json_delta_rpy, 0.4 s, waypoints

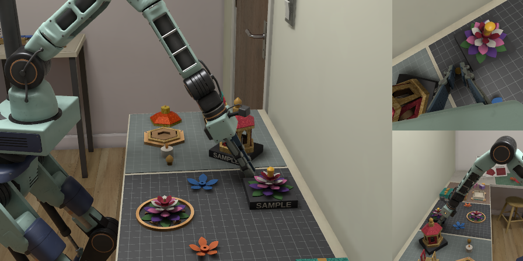R 652 -14 34, 50 -1 -87, -2 -100 -1, 18. Camera 694 -1283 716, -14 90 -41, 99 15 -1

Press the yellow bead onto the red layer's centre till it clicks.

{"arm": {"position": {"x": -0.2, "y": -0.8, "z": 34.4}, "grip": 0.00}}
